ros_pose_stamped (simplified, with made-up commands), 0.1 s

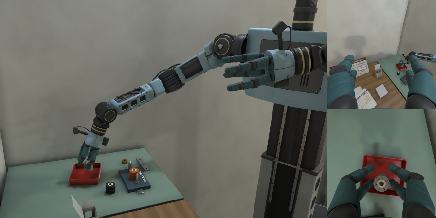R 463 -607 73, 33 -22 -92, -56 -83 0, 28, tips 18 -22 131, 19 22 131, -19 24 131, -19 -24 131. L 440 -23 512, 54 -81 -22, -83 -56 3, 112, tips 19 66 131, 19 -66 131, -19 -66 131, -19 66 131. Camera 1020 292 620, -72 -63 -30, -67 74 4
right_pose: {position: {x: 0.4626, y: -0.6065, z: 0.0726}, orientation: {x: 0.936, y: -0.287, z: 0.197, w: 0.058}}
right_gripper: {position: 0.0277}
right_thumb: {thumb_x: 0.0184, thumb_y: -0.0219, thumb_z: 0.1311}
right_index: {index_x: 0.0186, index_y: 0.0219, index_z: 0.1312}
right_middle: {middle_x: -0.0186, middle_y: 0.0237, middle_z: 0.1312}
right_ring: {ring_x: -0.0186, ring_y: -0.0238, ring_z: 0.1313}
left_pose: {position: {x: 0.4396, y: -0.0225, z: 0.5122}, orientation: {x: 0.695, y: -0.359, z: 0.544, w: 0.303}}
left_gripper: {position: 0.1117}
left_thumb: {thumb_x: 0.0186, thumb_y: 0.0661, thumb_z: 0.1310}
left_index: {index_x: 0.0186, index_y: -0.0662, index_z: 0.1310}
left_middle: {middle_x: -0.0186, middle_y: -0.0662, middle_z: 0.1310}
left_ring: {ring_x: -0.0186, ring_y: 0.0662, ring_z: 0.1310}

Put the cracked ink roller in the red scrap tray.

right_pose: {position: {x: 0.4626, y: -0.6071, z: 0.0725}, orientation: {x: 0.935, y: -0.287, z: 0.198, w: 0.061}}
right_gripper: {position: 0.0279}
right_thumb: {thumb_x: 0.0184, thumb_y: -0.0219, thumb_z: 0.1314}
right_index: {index_x: 0.0186, index_y: 0.0216, index_z: 0.1312}
right_middle: {middle_x: -0.0186, middle_y: 0.0158, middle_z: 0.1292}
right_ring: {ring_x: -0.0186, ring_y: -0.0162, ring_z: 0.1294}
left_pose: {position: {x: 0.4392, y: -0.0226, z: 0.5122}, orientation: {x: 0.695, y: -0.359, z: 0.544, w: 0.303}}
